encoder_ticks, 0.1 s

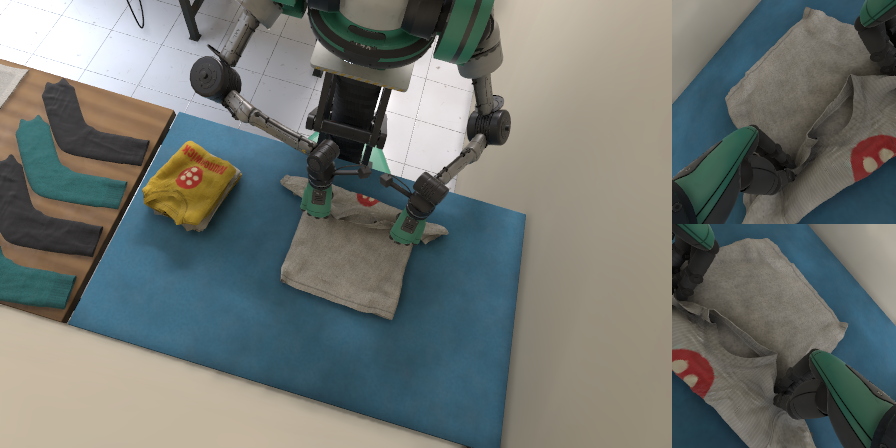R joints 60 26 -75 103 45 -87 64, 419 0 22, -37 -3 -93, 92 12 -37, 0, tips 15 39 125, 22 51 126, 4 48 126, -13 47 122, -28 49 109. L joints 19 35 -20 113 34 -95 20, 428 215 23, -36 6 -93, -92 15 37, 0, tips 16 -40 125, 23 -51 126, 4 -50 125, -13 -47 122, -28 -49 109. Torso joints 265. Base. Camera 854 52 1031, -36 0 -93, -25 96 9
2733,2343,1195,3218,2563,1053,2779,0,15,39,125,22,51,126,4,48,126,-13,47,122,-28,49,109,2269,2447,1819,3333,2440,963,2279,0,16,-40,125,23,-51,126,4,-50,125,-13,-47,122,-28,-49,109,265,0,0,2048

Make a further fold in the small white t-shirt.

2722,2342,1182,3201,2555,1074,2777,0,17,60,117,20,39,121,5,42,123,-13,48,122,-28,49,109,2260,2440,1811,3311,2429,981,2272,0,17,-61,117,20,-38,121,5,-46,123,-13,-48,122,-27,-49,109,276,0,0,2048
